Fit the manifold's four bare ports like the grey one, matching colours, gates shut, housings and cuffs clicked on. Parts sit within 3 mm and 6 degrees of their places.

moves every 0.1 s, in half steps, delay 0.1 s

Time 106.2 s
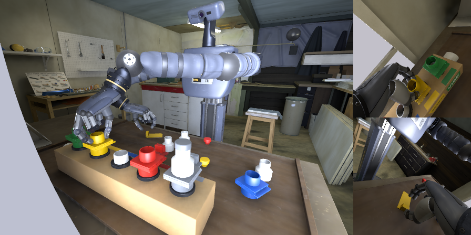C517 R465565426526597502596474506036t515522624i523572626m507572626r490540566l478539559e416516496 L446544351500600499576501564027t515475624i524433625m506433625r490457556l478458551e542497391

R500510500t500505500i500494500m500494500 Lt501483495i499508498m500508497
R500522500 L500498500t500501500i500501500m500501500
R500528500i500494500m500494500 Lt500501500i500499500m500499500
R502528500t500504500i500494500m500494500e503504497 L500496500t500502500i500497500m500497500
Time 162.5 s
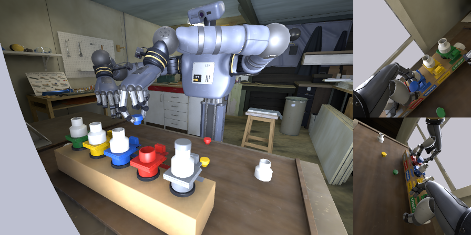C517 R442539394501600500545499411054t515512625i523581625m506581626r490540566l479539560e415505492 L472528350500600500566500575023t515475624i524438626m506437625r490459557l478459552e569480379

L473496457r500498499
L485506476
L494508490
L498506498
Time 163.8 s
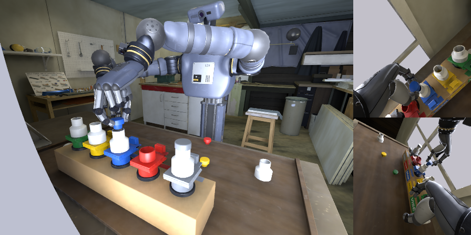C517 R442539394501600500545499411054t515512625i523581625m506581626r490540566l479539560e415505492 L465528339499600499566501575023t515475624i524438626m506437625r490457556l478458551e559483382

L502510500
L502510500
L500512500t506465486i496521491
L500516500e500500500
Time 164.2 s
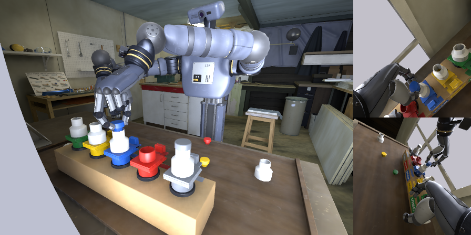C517 R442539395501600500545499411054t515512625i523581625m506581626r490540566l479539560e415505492 L465530339499600498566502575023t515475624i524438626m506437625r490457556l478458551e559484382

L500520498
L500522498
L500526498
L500526498m500513494
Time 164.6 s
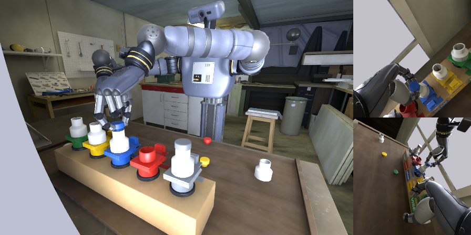C517 R442539395501600500545499411054t515512625i523581625m506581626r490540566l479539560e415505492 L465531339499600498566502575023t516475624i522437626m506438624r490457556l478458551e559483382

L500526498
L500524498
L499504496500500500500
L498502498
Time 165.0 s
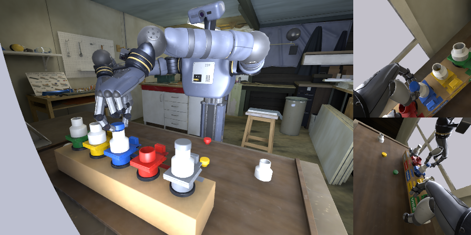C517 R442539395501600499545499411054t515512625i523581625m506581626r490540566l479539560e415505492 L465531339498600498566503575023t516476624i522437626m506438624r490457556l478458551e559484382

hold
Lt503464486m499512495
hold
hold
L500516498500500498500
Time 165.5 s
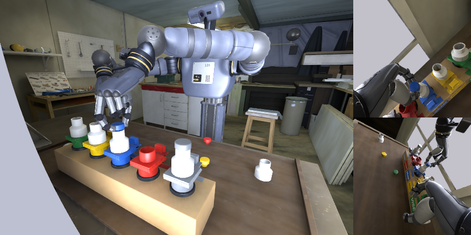C517 R442539395501600500545499411054t515512625i523581625m506581626r490540566l479539560e415505492 L465531339498600498566503575023t516476624i522438626m506439625r490457556l478458551e559484382

L502528498
L502536498
L500544498
L500540498t503464486i499520492m500515493
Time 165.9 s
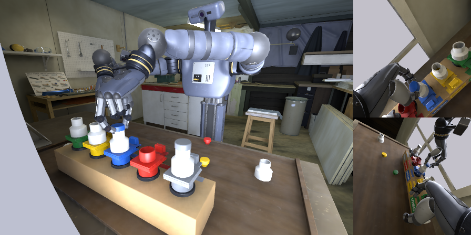C517 R442538395501600499545499411054t515512625i523581625m506581626r490540566l479539560e415505492 L465532339498600497566503575023t516476624i522437626m506438625r490457556l478458551e559485382

L500536498
L500528498
L498520498
L498512498
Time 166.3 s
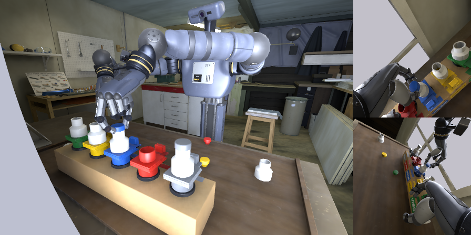C517 R442538395501600499545499411054t515512625i523581625m506581626r490540566l479539560e415505492 L465532339498600497565503576022t516475624i525438625m507438625r490457556l478458551e559485382

L498506500
L498506500
L500506500500502500500
hold
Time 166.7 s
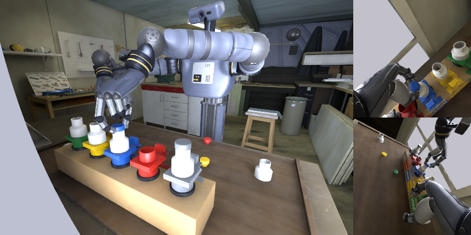C517 R442539395501600500545499411054t515512625i523581625m506581626r490540566l479539560e415505492 L465532339499600498565502576022t516475624i525438625m507438625r490457556l478458551e559485382

hold
L498504500t501481495i498510497m499508497
L498502500t501500500i500500501m500501500
Lt500501500i500498500m500499500
L500500500t500502500i500497500m500497500
L500492500t500502499i500496499m500496499
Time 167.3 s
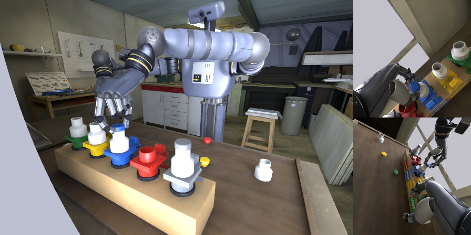C517 R442539395501600500545499411054t515512625i523581625m506581626r490540566l479539560e415505492 L465532339499600498566502575026t516478624i526437626m507437625r490457556l478458551e559485382

L502478500t500506500i500490500m500491500r500501502l500501501
L514464503t499512500i499485500m500485501r500504504l501503503
R504500501 L532458505t499508500m500487501r500501505l501502505
R517498496 L562470505t499503500r500501503l500501503e568476480
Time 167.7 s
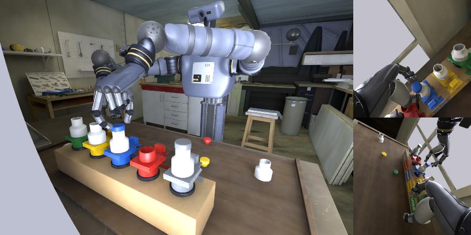C517 R442539394501600500545499411054t515512625i523581625m506581626r490540566l479539560e415505492 L466528339499600498566502575042t516484624i525427626m507428625r490458557l478460552e560483382

R536498487 L592490508i499498500r500500506l500500502e598482474
R567506474500498500500 L612508510l500500502e616494476
R596516464 L618520512e620504483
R611526459500498500500 L618530512502500498500r500500502e616508493
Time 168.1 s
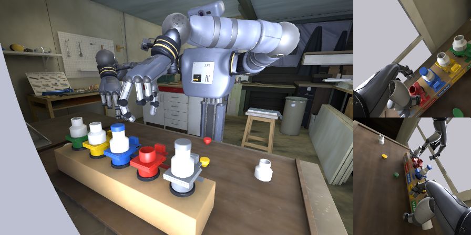C517 R447539393501600500545499411054t515512625i523581625m506581626r490540566l479539560e416506488 L480524341499600498566502575053t515487624i524420626m507420626r490460563l478461556e580479377

R616532458 L616534513l501500502
R618534458500498500500 L615538515
R618534458 L616540513
R618536458 L614542513l500500501
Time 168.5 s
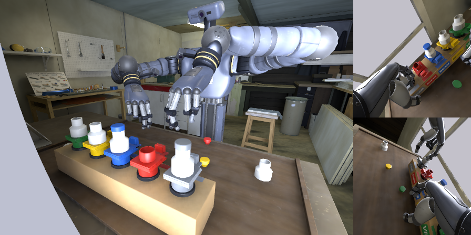C517 R474546383501600500547500412054t515512625i523581625m506581626r490540566l479539560e424509473 L509531344499600498566502575052t515487624i524420626m507420626r490460566l479461558e605482377

R618538458498498500500e560514429 L612542512
R616540458 L612546512
R614540457498498500500 L610546514502500498500
R609542460500498500500 L610548514
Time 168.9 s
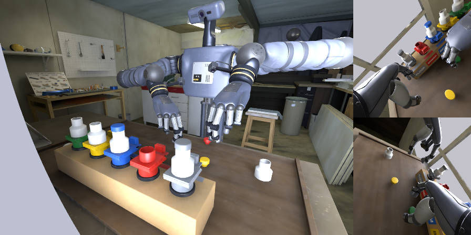C517 R497553375501600500548500412054t515512625i523581625m506581626r490540566l479539560e438512457 L530540347499600498566502575052t515487624i524420626m507420626r490460566l479461559e629488385

R598540466 L606550511
R573534475498498500500 L598548511
R547526484 L584542510
R523516491 L559534509
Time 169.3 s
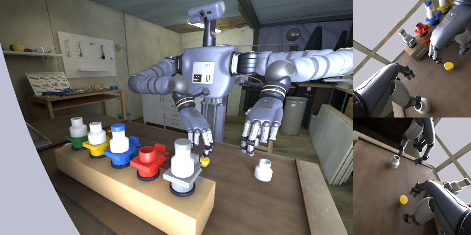C517 R521562366501600500549500413054t515512625i523581625m506581626r490540566l479539560e454517446 L556552350500600499566501575052t515487624i524420626m507420626r490460566l479461559e647493398

R509510498 L536526506
L518516502
L508510500
hold
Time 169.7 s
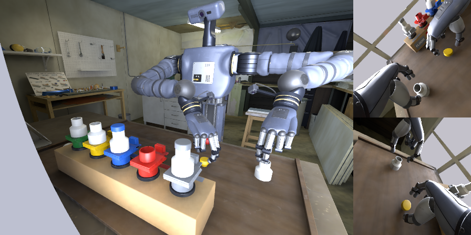C517 R524565365501600500549499413054t515512625i523581625m506581626r490540566l479539560e457519445 L566557351500600499566501575052t515487624i524420626m507420626r490460566l479461559e653494404

R500500500
hold
hold
R500508500t500505500i500495500m500495500 L500500500
R500516502e500502500
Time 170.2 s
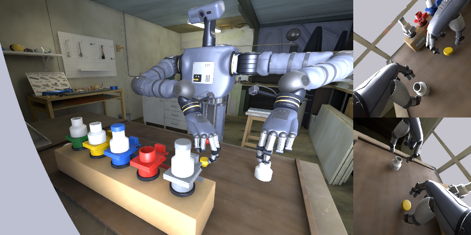C517 R524565365501600500549499413054t515512625i523581625m506581626r490540566l479539560e457519445 L566558351500600499566500575052t515487624i524420626m507420626r490460566l479461559e654494405

R500522502i500495500m500495500
R500522500t500504500i500495500m500495500
R500518500t500504500i500495500m500495500
R500512500t500504500i500495500m500495500
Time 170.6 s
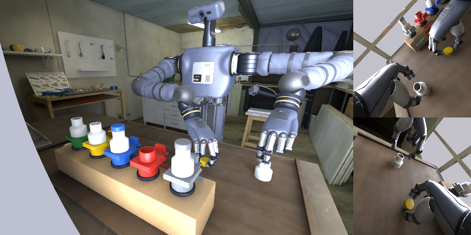C517 R524570365501600500549499413041t515518625i523574625m506574626r490540566l479539560e457520445 L566558351500600499566500575052t515487624i524420626m507420626r490460566l479461559e654494405

Rt500505500i500495500m500495500
Rt500505500i500495500m500495500
Rt500505500i500495500m500495500
Rt500505500i500495500m500494500
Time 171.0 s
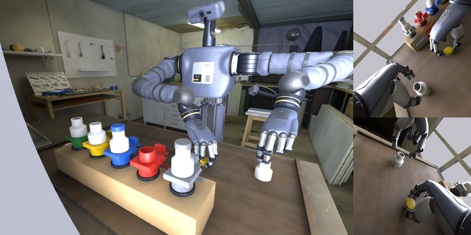C517 R524571365501600500549499413029t515523625i523568626m506567626r490540566l479539560e458521446 L566558351500600499566500575052t515487624i524420626m507420626r490460566l479461559e654494405

Rt500501500i500494500m500494500
Rt500507498i500496499m500497498
Rt502522494i499491497m500492496r500501498l500500498
Rt504535487i498487495m499487493r500500497
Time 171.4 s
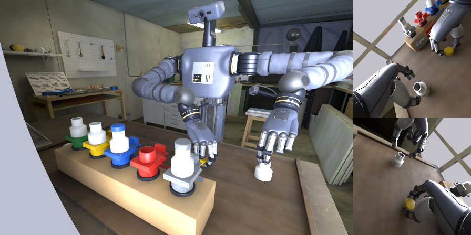C517 R524571365501600500549499413026t515523625i524565626m506564626r490540566l479539560e458521446 L566558351500600499566500575052t515487624i524420626m507420626r490460566l479461559e654494405

R500490502t504536485i498484494m499485493l501500497
R493478503500502500500t504535486i497482494m499483493r500500497
R474462509500508500500i497481493r500500497l501501497
R450452516500516500500
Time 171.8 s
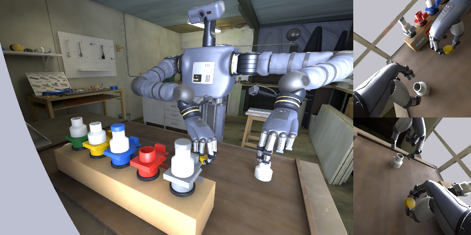C517 R523568366501600500548499412023t515527624i524566626m505564625r490540562l479539556e457520446 L566558351500600499566500575052t515487624i524420626m507420626r490460566l479461559e654494405

R424440518500524500500r500500497l500500498
R408434519500530500500l500500498e438462530
R399430511502534500500r500501497l500500498
R395432504502534500500
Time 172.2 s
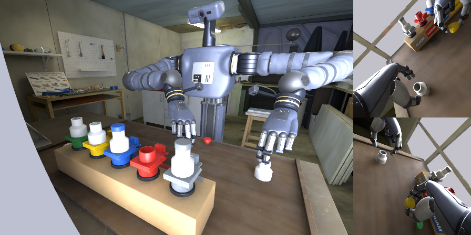C517 R509556369501600499533499406023t515527624i524565625m505564625r491540559l479539554e445514451 L566558351500600499566500575052t515487624i524420626m507420626r490460566l479461559e654494405

R393434495500534500500r499501498l500501498
R392436489500534500500
R392438480502534500500
R391440472502534500500r500501499l500501499
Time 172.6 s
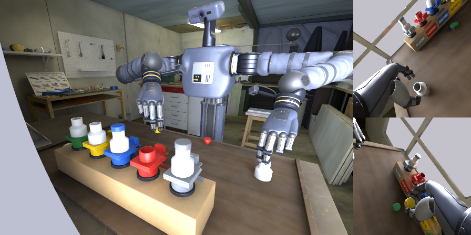C517 R486542368501600499508499400023t515527624i524565625m505564625r490541557l479540552e436507457 L566558351500600499566500575052t515487624i524420626m507420626r490460566l479461559e654494405

R393444464500534502500e494458501
R394450459500534502500
R399458455500532502500
R410468454500528500500
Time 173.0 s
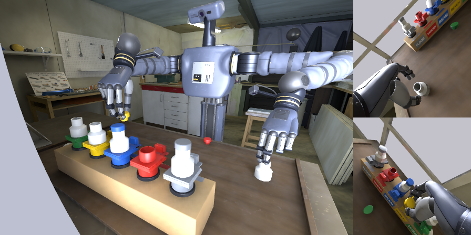C517 R462530360501600499482500402023t515527624i524565625m505564625r490542556l478541551e434498457 L566558351500600499566501575052t515487624i524420626m507420626r490460566l479461559e654494405

R433482461500520500500
R455498470500514502500
R477506483
R492508492498504502500
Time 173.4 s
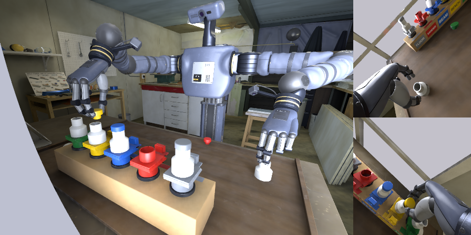C517 R447526352501600500466500406023t515527624i524565625m505564625r490542556l478541551e439494453 L566558351500600499566500575052t515487624i524420626m507420626r490460566l479461559e654494405

hold
R500504500
hold
hold
